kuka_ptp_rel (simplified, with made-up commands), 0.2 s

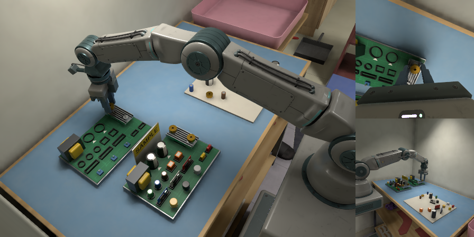R joints -3 67 11 42 -10 72 -13, 765 77 63, 0 0 -100, 38 -92 0, 32. Torso joints 458. Base. Camera 164 503 774, 39 -52 -76, -84 -54 -6

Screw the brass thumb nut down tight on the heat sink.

PTP_REL {A1 1.19, A2 -0.27, A3 3.33, A4 0.99, A5 -3.50, A6 -0.64, A7 -21.05}
